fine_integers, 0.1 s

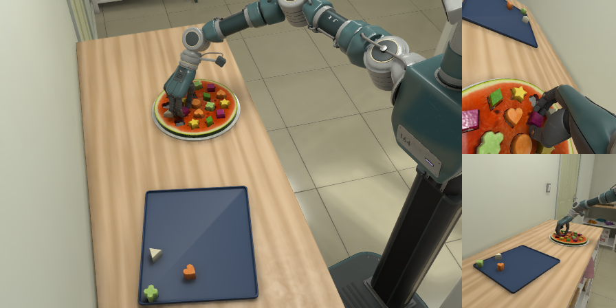R 414 -607 35, 0 0 -100, 88 48 0, 24, tips 14 27 124, 23 66 125, 6 65 125, -10 43 56, -22 42 51. Base. Camera 803 465 1067, -31 -60 -74, -89 46 0
41430,-60695,3518,-16050,-26998,3,2361,1445,2663,12403,2310,6553,12501,639,6494,12512,-983,4302,5554,-2175,4167,5060,0,0,0

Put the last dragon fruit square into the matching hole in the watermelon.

41420,-60669,3621,-16058,-27003,6,2677,1449,2557,12403,2308,6683,12511,639,6772,12532,-995,4329,5539,-2139,4166,5056,-5,0,0
